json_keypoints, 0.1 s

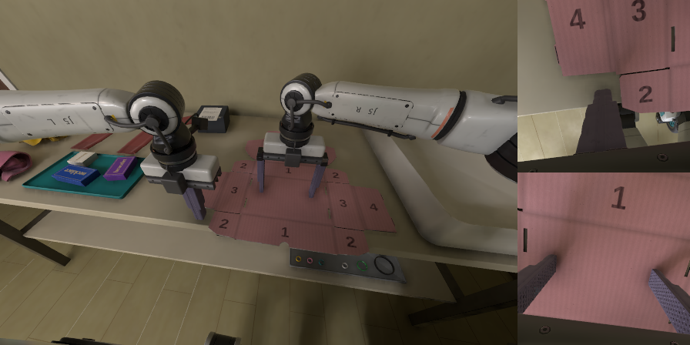R 491 -14 15, 1 0 -100, 1 -100 0, 127. L 374 189 25, 0 0 -100, 1 -100 0, 0. Base. Head 9 43. Camera 150 12 390, 72 11 -68, 15 -99 0
{"right": {"points": [489.8, -14.2, 134.8, 490.0, 59.1, 14.7, 491.5, -87.7, 14.9]}, "left": {"points": [373.7, 189.0, 145.3, 374.3, 179.4, 25.2, 374.1, 199.4, 25.3]}, "base": [0.0, 0.0, 0.000], "head": [0.151, 0.752]}

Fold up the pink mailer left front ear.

{"right": {"points": [489.4, -11.5, 121.9, 489.0, 60.8, 0.9, 490.4, -87.2, 2.9]}, "left": {"points": [377.3, 180.4, 140.2, 377.5, 170.6, 20.2, 377.6, 190.9, 20.3]}, "head": [0.150, 0.752]}
